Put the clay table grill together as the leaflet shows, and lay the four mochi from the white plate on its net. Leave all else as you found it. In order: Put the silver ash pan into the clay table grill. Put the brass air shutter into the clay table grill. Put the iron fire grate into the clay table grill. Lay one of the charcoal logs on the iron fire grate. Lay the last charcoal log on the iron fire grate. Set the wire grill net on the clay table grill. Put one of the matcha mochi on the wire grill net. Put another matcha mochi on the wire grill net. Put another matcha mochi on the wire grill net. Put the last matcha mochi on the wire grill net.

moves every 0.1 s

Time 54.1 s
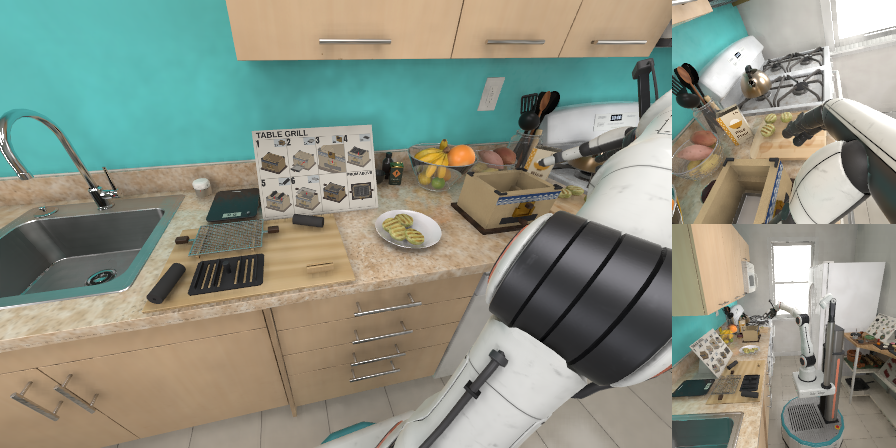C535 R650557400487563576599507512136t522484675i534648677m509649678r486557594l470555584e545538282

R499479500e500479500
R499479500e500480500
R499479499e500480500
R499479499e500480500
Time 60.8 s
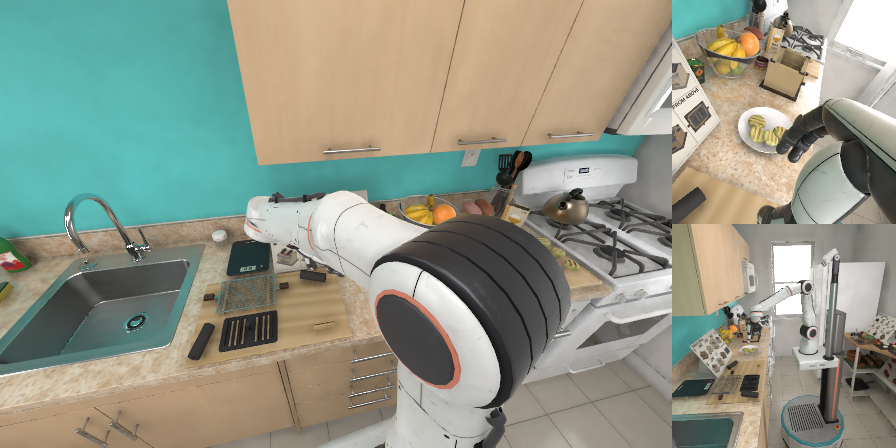C535 R492632384497596527599498516074t521519676i533614678m509614678r486557594l470555585e521536279

R452523487494499501500
R453523485493499501500
R453523484493498500500
R453523484494498500500
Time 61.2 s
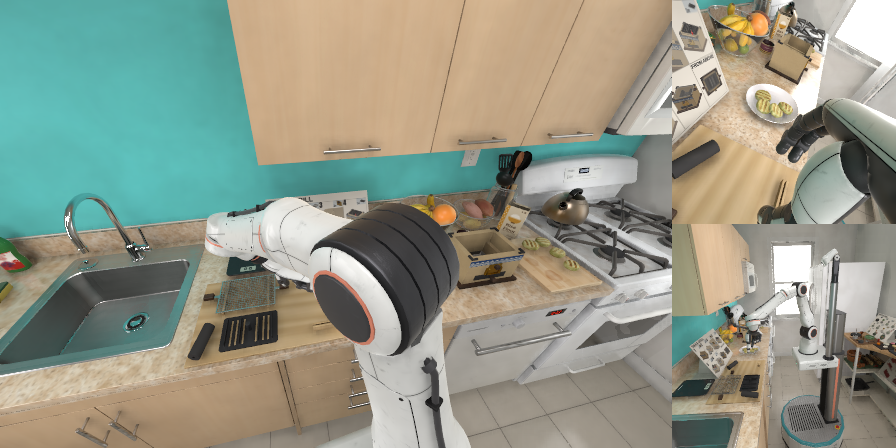C535 R471642377499598519598498517074t521519676i533614678m509614678r486557594l470555585e509539288

R454523485494499500500
R454523485494500500500
R453523484494499500500
R453523484494499500500
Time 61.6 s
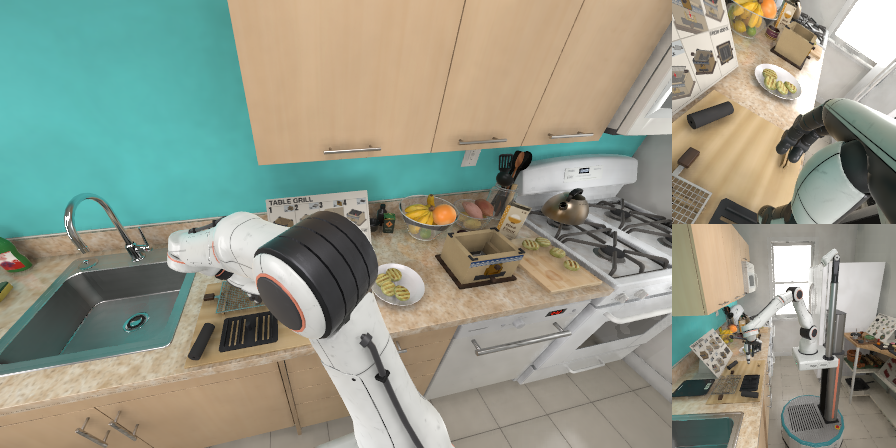C535 R451652370501599511598497518074t521519676i533614678m509614678r486557594l470555585e495546295

R454523484494499500500
R455523485494499500500
R457521485494499501500
R467516488495499501500
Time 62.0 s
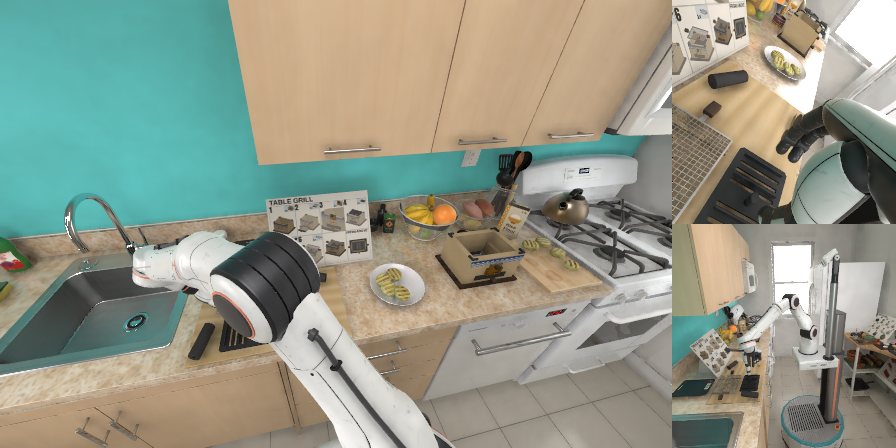C535 R432661363503600503598496519074t521519676i533614678m509614678r486557594l470555585e480556299

R477511492497500501500
R488506496498500501500
hold
hold
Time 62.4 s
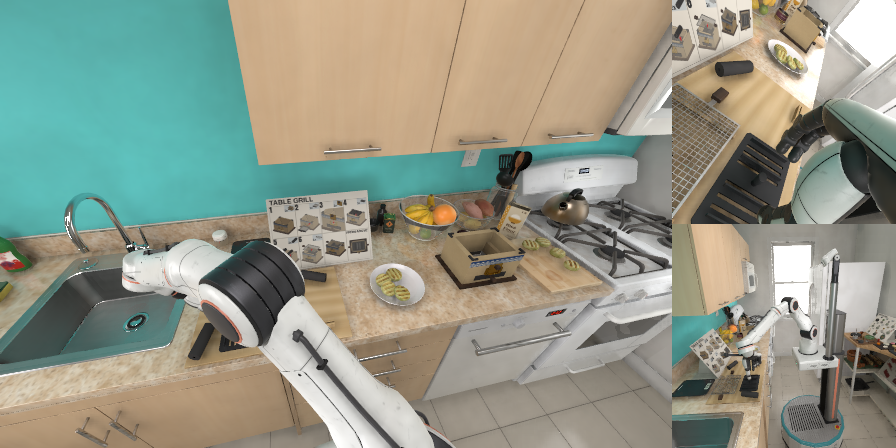C535 R427664362503600501598496519074t521519676i533614678m509614678r486557594l470555585e475561301

hold
hold
hold
R503499499
hold
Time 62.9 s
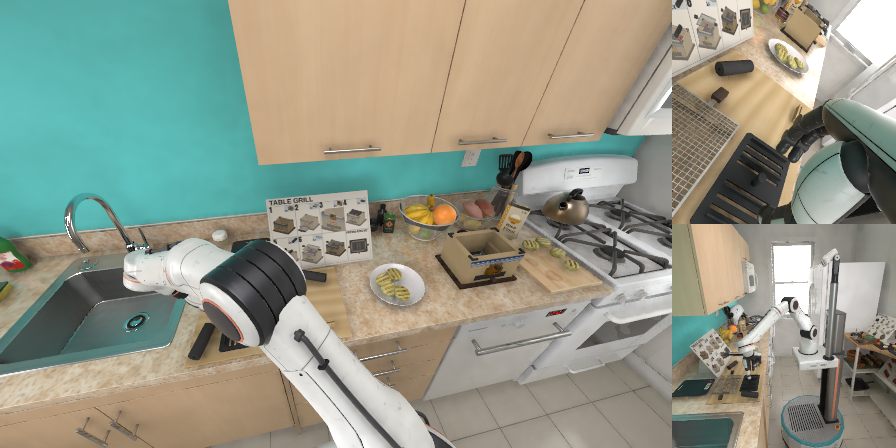C535 R428664362503600501598497519074t521519676i533614678m509614678r486557594l470555585e475561301

hold
hold
R504512505500500501500
R506524509
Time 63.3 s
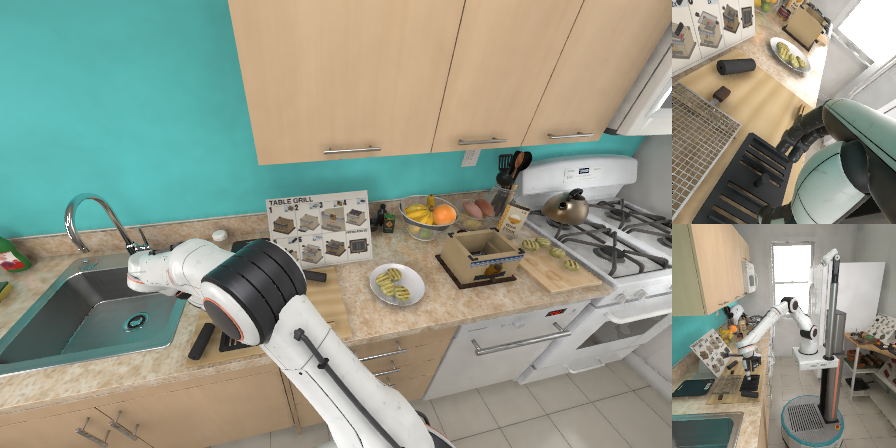C535 R428668364502600501598498519074t521519676i533614678m509614678r486557594l470555585e475561301

R506531508
R504529504
R503523501
R502514500500500501500
